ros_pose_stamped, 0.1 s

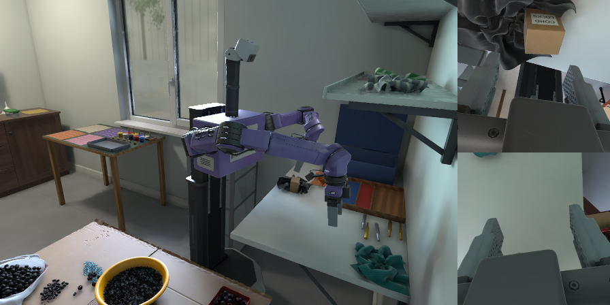R 620 -112 143, 14 3 -99, 20 -98 0, 75. L 300 230 135, -24 -5 -97, 31 -95 -3, 72. Base. Camera 887 -968 651, -62 71 -33, 75 67 2
right_pose: {position: {x: 0.6203, y: -0.1119, z: 0.1428}, orientation: {x: -0.992, y: -0.103, z: -0.070, w: 0.006}}
right_gripper: {position: 0.0749}
left_pose: {position: {x: 0.3002, y: 0.2302, z: 0.1348}, orientation: {x: 0.980, y: 0.158, z: -0.122, w: 0.005}}
left_gripper: {position: 0.0718}
base: {forward: 0.0000, left: 0.0000, turn_left: 0.000}

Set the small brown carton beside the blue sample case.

right_pose: {position: {x: 0.6206, y: -0.1122, z: 0.1425}, orientation: {x: -0.992, y: -0.103, z: -0.070, w: 0.007}}
left_pose: {position: {x: 0.3004, y: 0.2176, z: 0.1003}, orientation: {x: 0.977, y: 0.186, z: -0.091, w: -0.057}}
left_gripper: {position: 0.0665}
